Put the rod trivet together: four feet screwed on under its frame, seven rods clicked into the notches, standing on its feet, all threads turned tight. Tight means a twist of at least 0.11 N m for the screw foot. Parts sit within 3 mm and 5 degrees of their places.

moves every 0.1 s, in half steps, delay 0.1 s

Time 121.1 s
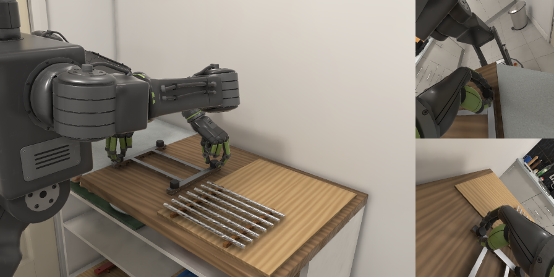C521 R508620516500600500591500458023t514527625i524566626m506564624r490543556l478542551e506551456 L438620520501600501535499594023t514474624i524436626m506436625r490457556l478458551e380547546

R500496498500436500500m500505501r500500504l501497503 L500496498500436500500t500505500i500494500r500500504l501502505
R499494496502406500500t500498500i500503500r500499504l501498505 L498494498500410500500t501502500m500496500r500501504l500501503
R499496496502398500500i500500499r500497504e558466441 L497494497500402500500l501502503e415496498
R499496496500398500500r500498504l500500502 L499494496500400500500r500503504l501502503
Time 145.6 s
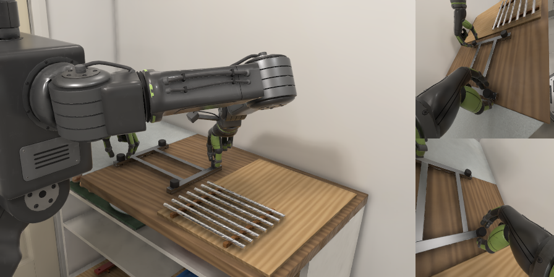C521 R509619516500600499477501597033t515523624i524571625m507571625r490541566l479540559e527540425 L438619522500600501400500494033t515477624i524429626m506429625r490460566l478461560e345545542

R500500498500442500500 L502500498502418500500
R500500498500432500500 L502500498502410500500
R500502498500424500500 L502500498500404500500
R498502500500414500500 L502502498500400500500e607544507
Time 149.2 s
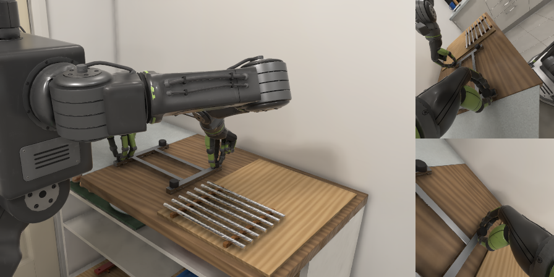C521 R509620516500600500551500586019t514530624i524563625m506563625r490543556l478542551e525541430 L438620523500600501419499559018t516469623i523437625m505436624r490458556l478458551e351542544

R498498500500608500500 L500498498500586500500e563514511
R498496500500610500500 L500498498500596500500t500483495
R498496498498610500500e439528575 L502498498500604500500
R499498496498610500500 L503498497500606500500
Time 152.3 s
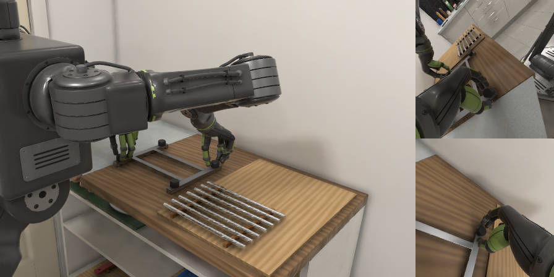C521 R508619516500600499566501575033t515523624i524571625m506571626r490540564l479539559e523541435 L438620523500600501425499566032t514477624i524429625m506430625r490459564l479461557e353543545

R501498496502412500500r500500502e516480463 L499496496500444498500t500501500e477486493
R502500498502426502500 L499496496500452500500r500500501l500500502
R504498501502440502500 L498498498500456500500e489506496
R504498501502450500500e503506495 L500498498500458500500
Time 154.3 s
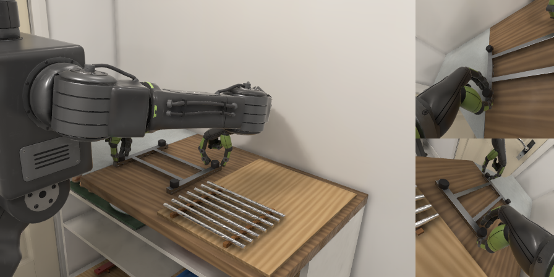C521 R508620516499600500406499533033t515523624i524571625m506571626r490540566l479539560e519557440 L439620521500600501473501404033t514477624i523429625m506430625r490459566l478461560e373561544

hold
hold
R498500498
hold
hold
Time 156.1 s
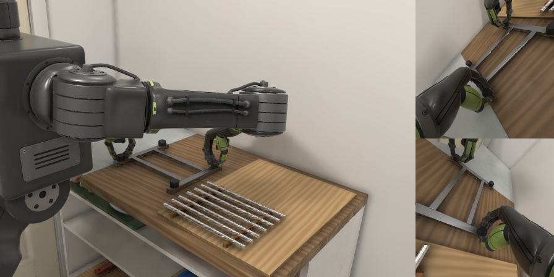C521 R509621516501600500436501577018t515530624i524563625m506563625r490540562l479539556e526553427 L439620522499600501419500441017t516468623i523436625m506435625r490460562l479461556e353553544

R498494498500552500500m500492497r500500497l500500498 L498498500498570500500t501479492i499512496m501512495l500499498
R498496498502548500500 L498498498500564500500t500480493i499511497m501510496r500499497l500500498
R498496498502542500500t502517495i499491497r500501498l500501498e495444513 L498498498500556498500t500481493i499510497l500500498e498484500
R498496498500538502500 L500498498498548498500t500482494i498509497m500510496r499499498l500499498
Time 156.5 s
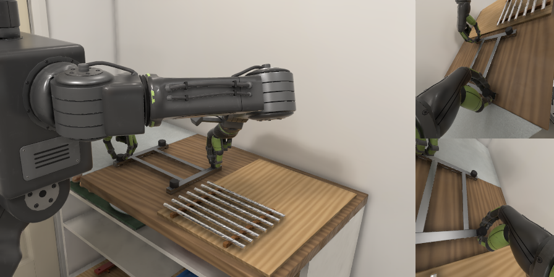C521 R509621516501600500474500597018t515530624i524563625m506563625r490540558l479539553e528544424 L438620522500600502400500496018t516469624i524437625m506436625r491459558l479460553e346545543

R498496498498536502500t502515495i499492497m499493497e493474513 L500496500498544498500t500483495i498508498m500509497
R498496498500536500500i498493498r499501499l500501499 L500496500500540500500t500484495r499499499e511480504
R498496498500538500500t502514496e500506502 L500498500502536500500m499508497l500499499
R498496498500544500500t502515496r500501499l500501499 L500498498502536500500t500485495i499507498r500499499
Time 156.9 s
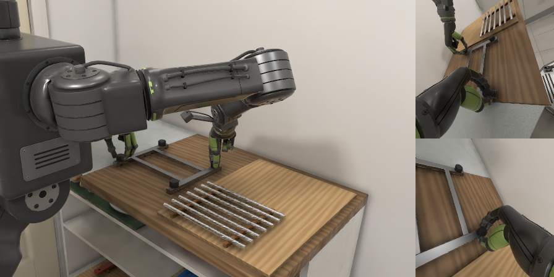C521 R508621516500600499501501600018t515530624i524563625m506563625r490541557l479540552e527536427 L438620523500600501404500527018t516469624i524436625m507436625r490458557l478459552e347541543

R498496498500554500500t502516495i499491497r500502499l500501499 L500498500500540500500t500486496r500499499
R498496500500566500500 L500498500500544500500m500507497
R498496500500580500500e484518537 L498498498500552500500t499486496
R498496500500592500500 L498498498500560498500
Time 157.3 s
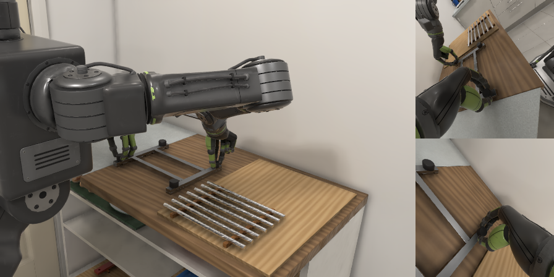C521 R508621516500600499543501590018t514530624i524563625m506563625r490543556l478542551e526541428 L438620523500600502416499555018t516469624i524436625m506436625r490457556l478458551e350541544

R498496500500602498500e463516570 L500498498500574498500
R498496500500608498500 L500500498500586500500
R498496500500610500500e444520578 L500498498500596500500
R498496498500612500500 L501498496500604500500
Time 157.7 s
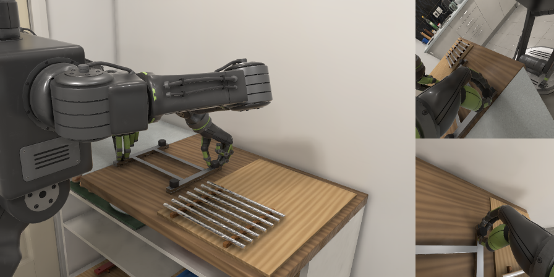C521 R508620516500600501593500536018t514530624i524563625m506563625r490543556l478542551e520545440 L438620523501600501460499591018t515469624i524437625m506436625r490457556l478458551e358546546

R498496498498610500500e434530572 L501500496500606500500
R497496495498602502500e436524562 L501498496502600500500e595502496
R497494495498564502500 L501498496502564500500
R497496495498524500500t507516496m500491497
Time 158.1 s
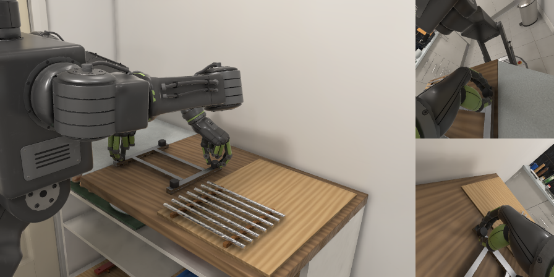C521 R508620517500600500593500462018t511530623i524562625m506564625r490543556l478542551e507550455 L439620523501600500531500595018t516469624i524436625m506436625r490457556l478458551e377548546

hold
Rt510515496m500490496
hold
Rt507511497i498495498m500492497 Lt498489497i499505499m500505499
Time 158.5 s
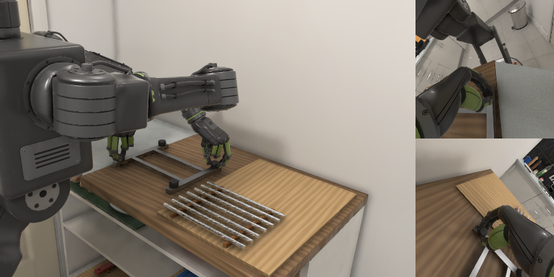C521 R508620516500600499591499458018t511531624i524563625m506564625r490543556l478542551e505550456 L439620522501600500534499594018t516469624i524436625m506436625r490457556l478458551e380548546

Rt502504499i499498499m500498499 Lt499496499i500502499m500502499
Rt499499500i500501500m500501500 Lt500501500i500499500m500499500
Rt499497500i500503500m500503500 Lt500503500i500497500m500497500
R499496496502494500500t500495500i500505500m500504500 L498500498500496500500t500505500i500495500m500495500
R499498494502460500500t502494500i500506500m500505499r500500503l500499504 L498498498500472500500t499507500i500494500m500494500r500502504l500502504
R502498492500422500500t503496501i500505501r500499504l500499503e548474457 L499498496500444500500t499505500i500497500m500497500r500501504l500501503
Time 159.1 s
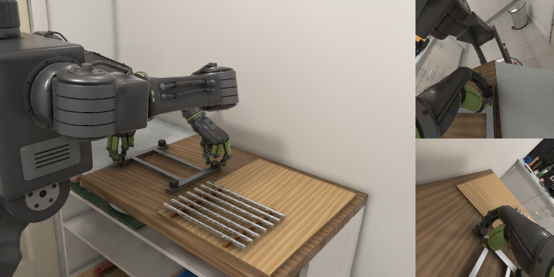C521 R508620516500600500592500460025t510527624i524567625m507568626r490543556l478542551e505550456 L439620523501600500533499594025t517473624i524433625m506433625r490457556l478458551e380548546

R502498492500404500500t503498501i500502501m500501500r500498507l501498505e555466444 L499498496500430500500t499502500r500502507l501502506e440496504
R501498494500400500500t503499500l500500503e554470440 L499498496500428500500m501500500l500500503
R501498496500400500500r500500503l500501503 L500496498500428500500t499500500r500500504l500500503
R501500496500400502500r500500502l500500502e547480432 L498498498500428500500r500500502l500500502e464502496
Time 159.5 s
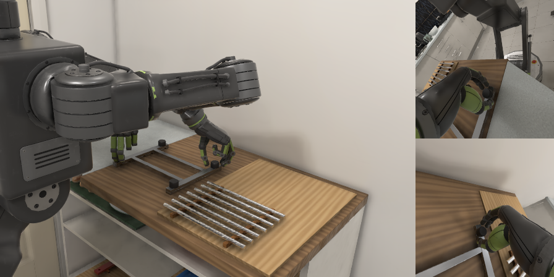C521 R508620516500600500597500524033t514523624i524571626m507571625r490541563l478540556e516544445 L438620522501600501487499599033t516477624i524429625m506430625r490460563l478460556e368547546

R501498496500400502500r500500502 L498498498500430500500r500500502
R501496496502408500500 L498496498500436498500r500500502
R501498496502442500500r500499501l500500501 L499496496500460498500l501500501
hold
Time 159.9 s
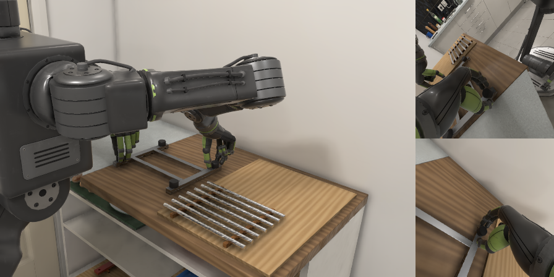C521 R508620515501600499556500583033t515523624i524571626m507571625r490541565l478540558e525540431 L438621522501600501440500580033t515477624i524430625m507429625r490460565l478460558e355546545

Rl501500501e500496498 L500498498500498500500l501501501
R502498500502500500500
Rl501499501
R500496498
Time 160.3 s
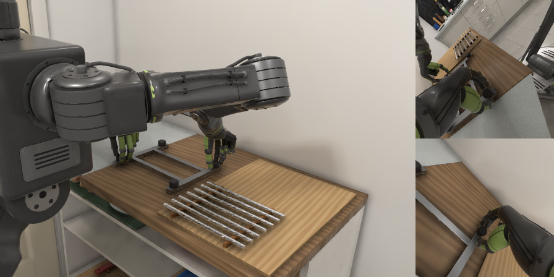C521 R508620516500600500548500588033t515523624i524571626m507571625r490540566l479540559e526540430 L438621522501600501435500576033t515477624i524430625m507429625r490460566l479461560e354546545

hold
hold
Rt500509501i500494500m500495500 L498500500t500495500i500505500m500504500
R498500498498500500500 L496500501
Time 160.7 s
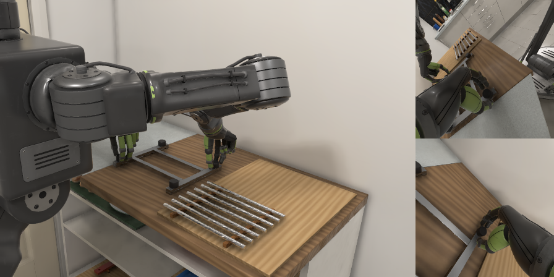C521 R508620516500600500548500588033t515523624i524571626m507571625r490540566l479539560e526540429 L438620522501600501435500576033t515477624i524430625m507429625r490460566l479461560e354546545

Rt500504500i500493500m500495500 Li500505500m500505500e504494501
R500498498500502500500t500503500i500498500m500495500 L498498498500502500500t500496500i500505500m500505500
R500498498t501510497i499494498m500496498l500500499 Lt500496500m500499500
Rt502520494i498491497m499493497r500500497l500500497 Li499500500m500499500
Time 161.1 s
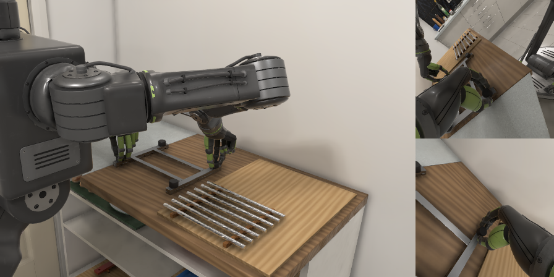C521 R508620516500600500549500587021t515529625i524565626m507565626r490540566l479539560e525540430 L438621522501600501436500576022t515471624i524436626m507434626r490460566l479461560e354545545

Rt502523492i498490496m499492496 Lt501489497i499506498m499507498r500500499l500500499
R500496498500508500500t502520493i498490497r500500497l501500497 L498498500500508500500t502478492i498512496m499513495r500500497l500500497
R500496500500544500500t502520493i498489497r500500497l501501498 L500498500502544500500t502481493m499511496
R500496502500582500500m500491497l501501498e469510557 L500498500502582500500i498512496m500511496r500500497l501500497
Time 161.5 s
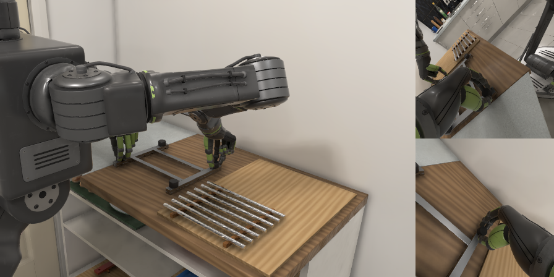C521 R508621515500600499554501584018t515531624i524564625m506565625r490540562l479539556e525540430 L438621523501600501440500580018t516468624i524436625m506435625r490460564l479461558e354545545

R500496502500602500500t504520493r500500497l500500498 L500498498500602500500t500484494r500500497l501499497
R502496502500600498500 L498498498500600502500t498483494e593508504
R500496498500566498500t511519494i499494498m500492497r500501497l500500498 L499498496500564502500t496480493i498513496m500510496r500500497l500500498
Rt514517495i499495498l500501498 L498498498500524500500t494477492i498514496m500510496l500500498
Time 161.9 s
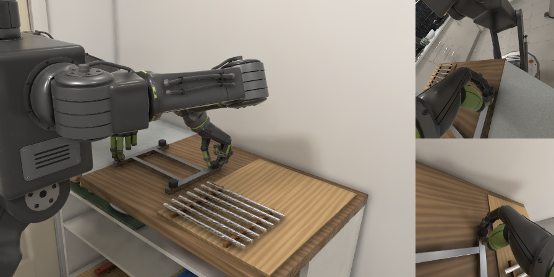C521 R508621516499600500593501536017t507531623i524561625m506565625r490540560l479540554e518544443 L438621523501600501499499600017t521469624i523437625m505437625r490460561l479460555e370548546

Rt515516496i499496499m499493497 Lt493476491r500499497l500500498
Rt515515497i498496499r500501499l500501499 Lt492478492i499512496l500499498
Rt514514496l500501499 L499498496t491480492i499511496m501508497r500499498
Rt513514496m500494497r499501499 Lt490482493i499510496m501507497r500499498l500499499
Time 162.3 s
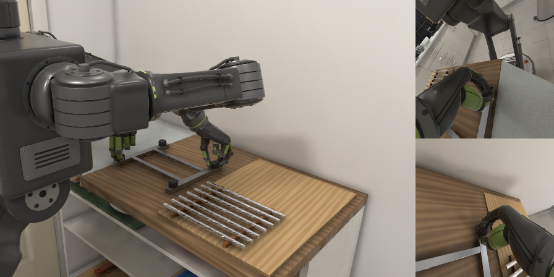C521 R508620516500600500596500526018t511531624i524563625m506565625r490541557l478541552e516544445 L438621523501600501509499600015t521468624i524438625m505438625r490459558l479460552e373548546

Rt504507498i499497499m500497499 Lt494490498i499505499m501504499r500500499
Rt497500500i501500500m500499500r500499500l500499501 Lt501499500i500499500m499500500r500500501l500501501
Rt497498500i501502500m500502500 Lt501501500i499497500m499498500l500501501
Rt498497500i500505500m500504500 Lt501503500i500495500m500496500r500500501
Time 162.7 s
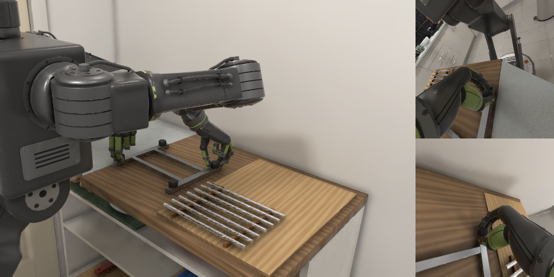C521 R508620516500600500596500526020t511529624i525563625m506566625r490541557l478541552e516544445 L438620523501600501509499600018t522470624i524438625m505437625r490459557l478460552e373548546

Rt501493500i500508500m500507500r500500502l500500502 Lt498506500i500492500m501493500r500500502l500500502
Rt503494500i499506500m500504500r500500504l501498503 L500498498t495507500m501493500r500502503l500500503
Rt504496500m501501500r500499504l501499505 Lt495504500m501496500r500502503
Rt503499500r500500505 Lt496501500r500502503
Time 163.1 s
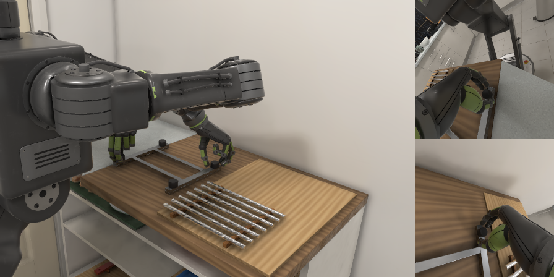C521 R508620516500600500597500526033t511523625i525570625m506572625r490540559l478540554e516544445 L438621523501600501509499600031t520476624i524430625m505430625r490459560l478460554e373548546

Rt502500500r500500504l500500503 Lr500500502l501500502
Rr500501503 Lt498500500r500500502
R500498498r500500502l500500502 Lt499500500r500500502
Ll500500502
R501498496500478500500 L500498498500478500500r500500502
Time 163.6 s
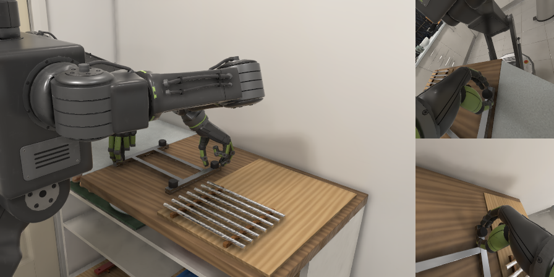C521 R508620516500600500597500526033t514522624i524571625m507571625r490540565l478539559e516544445 L438621523501600501510499600033t515477624i524429625m506429625r491461563l479460557e373548546

R501498494500438500500e530484457 L500498500500438500500r500499501l500500502e453496500
R502498492500410500500 L498498500500410502500r500499501
R499496494500400500500e541482433 L498496498502400500500r500499501l500501501e454498496
R499496496502422500500 L499496496500422500500
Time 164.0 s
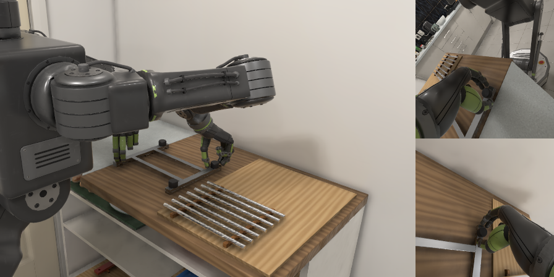C521 R508621516500600499579500561033t514522624i524571625m507571625r490540566l478539560e522542437 L438621523500600501471499596033t515477624i524429625m506429625r491460565l479460559e364547546

R501496496502462500500 L498494498499462496500
L500496500500490498500
hold
L500498498
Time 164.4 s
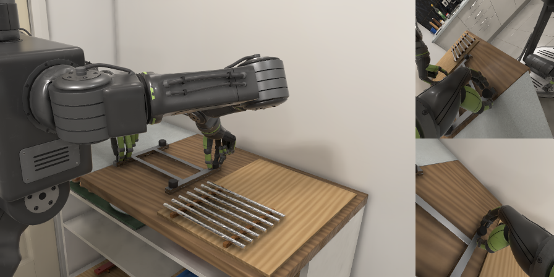C521 R508620515500600499553500585033t514522624i524571625m507571625r490540566l478539560e525540430 L438620523500600501439499579033t515477624i524429625m506429625r491460566l478461559e355546545

hold
R498496498t501506500i500495500m500495500 Lt500495500i500504500m500504500
R500496500502498500500
R500496502i500495500m500495500 L498498498t500495500i500504500m500504500
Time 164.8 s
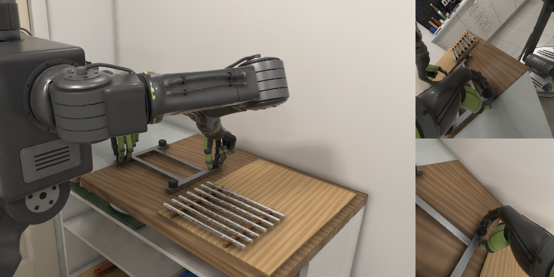C521 R508620515500600499554500584031t515524624i524570625m507570625r490540566l478539560e525540430 L438620523500600501439499579031t515476624i524430625m506430625r491460566l478461559e355546545

Rt500505500i500495500m500495500 Lt500496500i500504500m500504500
Rt500503499i500498499m500498499 L498498498500502498500t500496500i500504500m500504500
Rt501518494i499492497m499492496r500500499l500500498 Li500504500m500499500
R498498498500502500500t503531487i498487495m499487493r500500497l501500497 Lt500489497i499504499m500505498r499500499l501500499
